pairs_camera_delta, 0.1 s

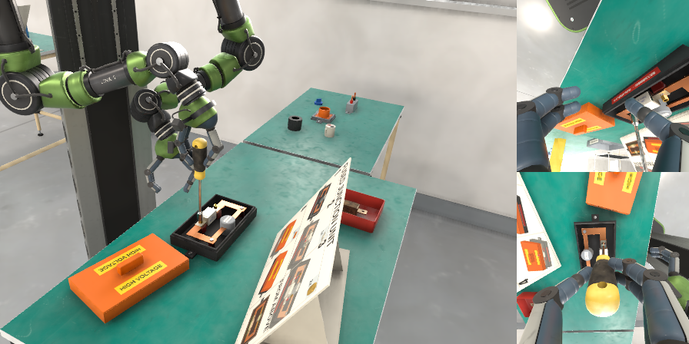R -140 -31 972, -5 86 50, -92 -23 31, 22, tips 0 -21 145, 12 16 146, -12 20 145. L -235 48 1119, -3 100 10, 100 2 9, 59, tips 0 39 137, 12 -38 138, -12 -37 138. Base. Camera 685, 6 -87 -49

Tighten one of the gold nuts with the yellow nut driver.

R: position x=-2 y=+2 z=+3 rotation rx=-1.5 ry=+24.9 rz=+14.1 grip=-15 thumb thumb_x=+0 thumb_y=+27 thumb_z=-12 index index_x=+0 index_y=-22 index_z=-10 middle middle_x=+0 middle_y=-23 middle_z=-9 | L: position x=+0 y=+0 z=+0 grip=-1 thumb thumb_x=+0 thumb_y=+0 thumb_z=+0 index index_x=+0 index_y=+0 index_z=+0 middle middle_x=+0 middle_y=-1 middle_z=+0 | base forward=+0 left=+0 turn_left=+0.0
